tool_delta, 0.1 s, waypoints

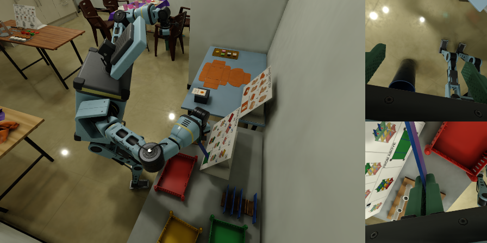R 91 818 569, 2 100 -2, -92 1 -40, 3. L -120 587 1279, 0 100 0, 12 0 -99, 110. Base. Camera 1070, 0 75 66, 100 0 0

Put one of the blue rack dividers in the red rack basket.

R503552533500500474497 L500500500500500500500 B500500500
